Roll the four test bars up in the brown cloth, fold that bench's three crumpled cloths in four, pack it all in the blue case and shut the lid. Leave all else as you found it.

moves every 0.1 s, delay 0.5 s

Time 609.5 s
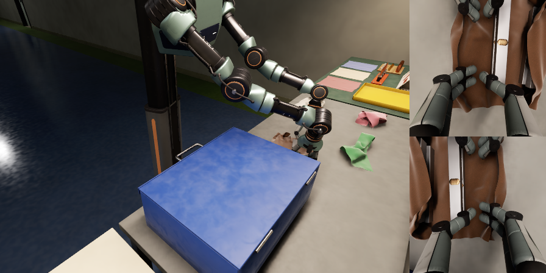C533 R603656453506593536594507467004t500489645i512511647m488509646e526573448 L614656481482594470407494536004t500511645i512490646m488490646e559573535

R496500501t500475499m500529500 L496500502500500499500t500517500m500474501
R496501502500500499500t500480499m500525500 L496500502t500513500m500478500
R497501502t500488499m500519500 L496501501500499499500t500508500m500483500
R497501501500500499500t500495499 L497501501t500505500
R497501501t500499500m500510501 L497501501i500499500m500494501
R496501501499500499500t500502501m500506502 L496500502500500499500t500501501m500497502
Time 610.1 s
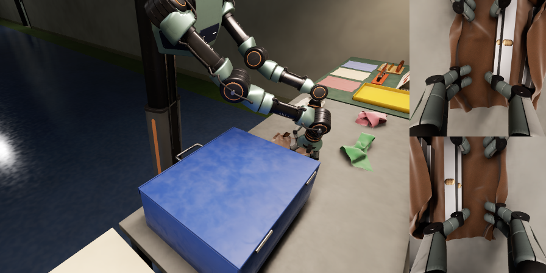C533 R602656453507593536594506467040t500469645i512526647m488526645e524575448 L613656481483594470407494536033t500526645i512476647m488476646e557574535

Rt500504501m500504502 Lt500500501m500500502
R496501501t500505501m500502503 L496501502499500500500t500499501m500502502
R496501501500501500500t500506501m500500502 L496501501499500500500t500499500m500505501
R496501502t500506501m500498502 Lt500498500m500507501
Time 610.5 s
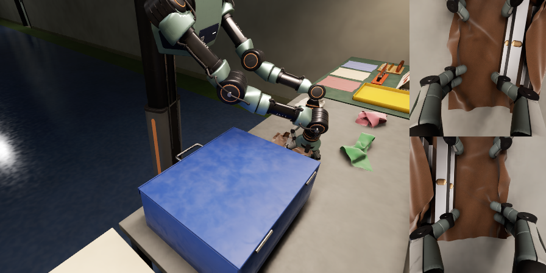C533 R602656454508593536594504466058t500459644i512530647m488537645e523576449 L613656481484594469406496535048t500533645i512473647m488463645e555576535

R496502502500500500500m500497502 L495501501500500500500t500497500m500509500
R495502502500500500500m500495501 L495501502m500509500
Rm500494501 Lm500508500
Rm500492500 Lm500507500
